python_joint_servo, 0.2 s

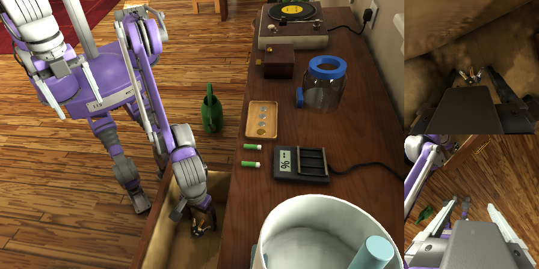R joints -5 -2 87 -1 79 5, 387 -144 937, 0 0 -100, 0 -100 0, 80. L joints -14 67 114 -3 79 131, 601 4 536, 1 0 -100, 90 45 1, 75. Torso joints 184. Camera 1012 -152 1314, -64 33 -69, 55 83 -12
right.servo_j([-0.081, -0.043, 1.518, -0.016, 1.382, 0.082])
right.gripper.move(0.080)
left.servo_j([-0.248, 1.172, 1.988, -0.049, 1.380, 2.285])
left.gripper.move(0.075)
torso.move(0.184)

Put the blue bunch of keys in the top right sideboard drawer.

left.servo_j([-0.250, 1.105, 1.956, -0.050, 1.380, 2.287])
